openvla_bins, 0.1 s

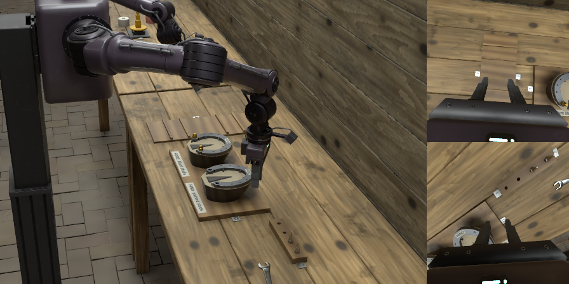R 118 102 1794, -2 89 46, -25 44 -86, 32. L -64 -199 2288, 40 77 50, 25 44 -86, 44. Camera 1029, 2 -89 -45

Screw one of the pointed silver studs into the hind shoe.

138 137 115 128 116 122 74 128 128 128 128 128 128 101
